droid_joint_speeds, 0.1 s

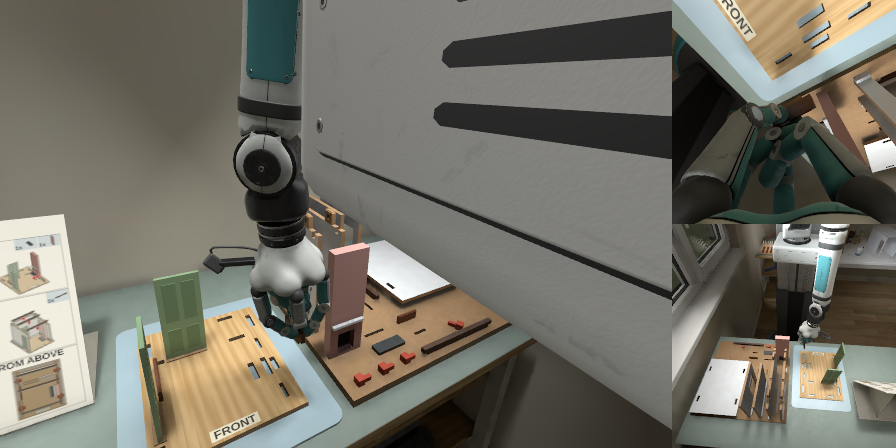R joints -21 55 118 -37 12 138, 434 108 145, 0 -13 -99, 16 -98 13, 5, tips 0 -7 146, -20 7 92, 6 10 147, -7 10 148, 14 4 119. Torso joints 934. Base. Camera 58 258 469, 82 -45 -36, -46 -89 5

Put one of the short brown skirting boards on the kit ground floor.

[-0.08, 0.65, -0.54, -0.19, -0.02, 0.47, 1.00, 0.000, 0.000, 0.000, 0.000, 0.000, 0.000, 0.000, 0.000, 0.000, 0.000, 0.000, 0.000, 0.000, 0.000, 0.000, 0.001, 0.000, 0.000, 0.00]
